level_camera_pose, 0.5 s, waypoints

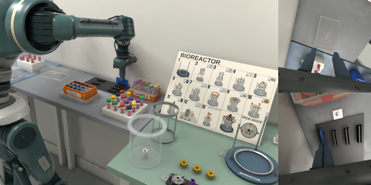R -68 529 1239, 0 100 1, -50 1 -87, 1. L -480 377 1357, 0 100 0, -35 0 -94, 40. Base. Camera 578, 2 44 90, 100 -5 0
R483632560500600501450501413001 L380594589500600500465500406040 B500500500

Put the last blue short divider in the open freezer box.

R475618552499600500481500402000
